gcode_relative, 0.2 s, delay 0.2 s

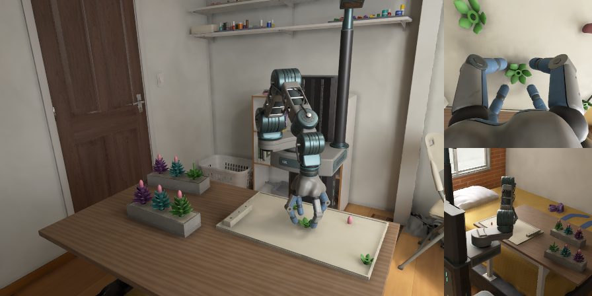R 517 217 46, 0 -1 -100, 66 75 0, 66, tips 0 -42 158, 43 0 158, 0 42 158, -42 0 158. Base. Camera 1450 539 601, -78 -55 -30, -57 82 -4

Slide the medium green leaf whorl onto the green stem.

G91 G1 X-0.1 Y0.3 Z-3.5 A0.0 B0.0 C0.0 S65.4
